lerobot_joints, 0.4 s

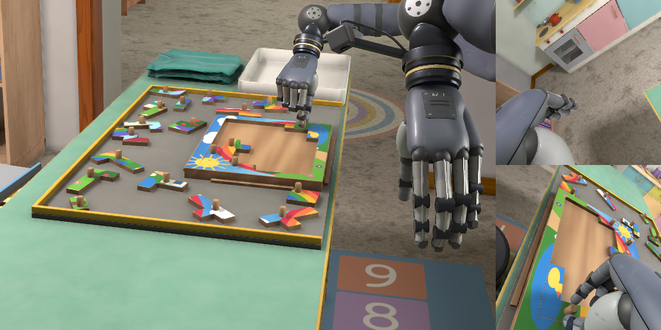R joints -43 41 38 107 92 -77 -75, 250 -434 51, -4 8 -100, 56 83 4, 6, tips 15 30 125, 16 59 127, 7 44 70, -10 41 63, -21 39 57. L joints 82 86 -90 135 55 -108 127, 359 430 231, 0 0 -100, -17 -99 0, 96, tips 15 12 123, 21 -106 124, 4 -106 125, -13 -107 122, -28 -104 102. Torso joints 722. Base. Camera 707 1186 595, -19 -91 -37, -98 19 5
{"right_j1.pos": -43.2, "right_j2.pos": 41.0, "right_j3.pos": 37.7, "right_j4.pos": 107.1, "right_j5.pos": 92.3, "right_j6.pos": -77.4, "right_j7.pos": -74.8, "right_grip.pos": 7, "right_thumb_x.pos": 14.6, "right_thumb_y.pos": 30.3, "right_thumb_z.pos": 124.6, "right_index_x.pos": 15.6, "right_index_y.pos": 59.5, "right_index_z.pos": 126.5, "right_middle_x.pos": 6.7, "right_middle_y.pos": 43.7, "right_middle_z.pos": 70.4, "right_ring_x.pos": -10.0, "right_ring_y.pos": 40.7, "right_ring_z.pos": 62.6, "right_little_x.pos": -21.4, "right_little_y.pos": 39.3, "right_little_z.pos": 57.1, "left_j1.pos": 82.2, "left_j2.pos": 85.9, "left_j3.pos": -90.0, "left_j4.pos": 135.4, "left_j5.pos": 55.2, "left_j6.pos": -108.5, "left_j7.pos": 126.7, "left_grip.pos": 100, "left_thumb_x.pos": 15.0, "left_thumb_y.pos": 12.0, "left_thumb_z.pos": 123.1, "left_index_x.pos": 21.1, "left_index_y.pos": -105.7, "left_index_z.pos": 124.2, "left_middle_x.pos": 4.0, "left_middle_y.pos": -106.2, "left_middle_z.pos": 125.3, "left_ring_x.pos": -12.5, "left_ring_y.pos": -106.9, "left_ring_z.pos": 121.5, "left_little_x.pos": -28.1, "left_little_y.pos": -104.4, "left_little_z.pos": 102.2, "t1.pos": 721.7, "forward.pos": 0.0, "left.pos": 0.0, "turn_left.pos": 0.0}

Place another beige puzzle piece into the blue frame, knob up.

{"right_j1.pos": -44.6, "right_j2.pos": 40.9, "right_j3.pos": 42.3, "right_j4.pos": 109.7, "right_j5.pos": 93.0, "right_j6.pos": -78.0, "right_j7.pos": -69.4, "right_grip.pos": 18, "right_thumb_x.pos": 14.6, "right_thumb_y.pos": 24.6, "right_thumb_z.pos": 124.6, "right_index_x.pos": 15.2, "right_index_y.pos": 69.6, "right_index_z.pos": 125.3, "right_middle_x.pos": 6.7, "right_middle_y.pos": 43.7, "right_middle_z.pos": 73.4, "right_ring_x.pos": -10.0, "right_ring_y.pos": 40.6, "right_ring_z.pos": 65.6, "right_little_x.pos": -21.4, "right_little_y.pos": 39.3, "right_little_z.pos": 59.1, "left_j1.pos": 82.2, "left_j2.pos": 85.9, "left_j3.pos": -90.0, "left_j4.pos": 135.4, "left_j5.pos": 55.2, "left_j6.pos": -108.5, "left_j7.pos": 126.7, "left_grip.pos": 100, "left_thumb_x.pos": 15.0, "left_thumb_y.pos": 12.0, "left_thumb_z.pos": 123.1, "left_index_x.pos": 21.1, "left_index_y.pos": -105.6, "left_index_z.pos": 124.2, "left_middle_x.pos": 4.0, "left_middle_y.pos": -106.2, "left_middle_z.pos": 125.3, "left_ring_x.pos": -12.6, "left_ring_y.pos": -106.9, "left_ring_z.pos": 121.5, "left_little_x.pos": -28.1, "left_little_y.pos": -104.4, "left_little_z.pos": 102.2, "t1.pos": 721.7, "forward.pos": 0.0, "left.pos": 0.0, "turn_left.pos": 0.0}
